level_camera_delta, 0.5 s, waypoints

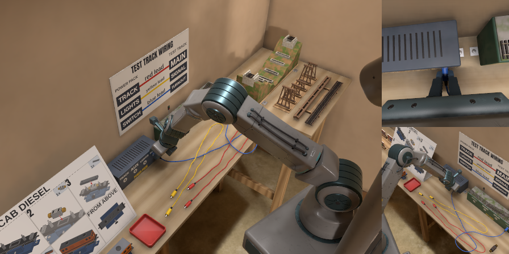R -126 1054 959, -35 90 24, 60 2 80, 11. Camera 1104, 0 69 73, 100 0 0

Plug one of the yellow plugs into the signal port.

R504494498500499501519
